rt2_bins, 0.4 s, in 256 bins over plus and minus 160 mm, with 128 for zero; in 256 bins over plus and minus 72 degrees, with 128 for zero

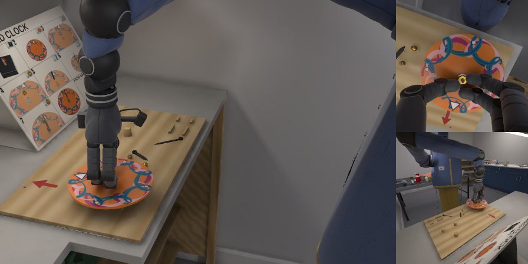R 609 244 63, 0 1 -100, -66 75 1, 3, tips 0 -15 159, 15 16 161, -15 4 158. Base. Camera -61 734 631, 57 -66 -49, -75 -67 3

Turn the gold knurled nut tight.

0 129 124 128 128 128 53 255 128 128 128 128 128 128 128 128 128 128 128 128
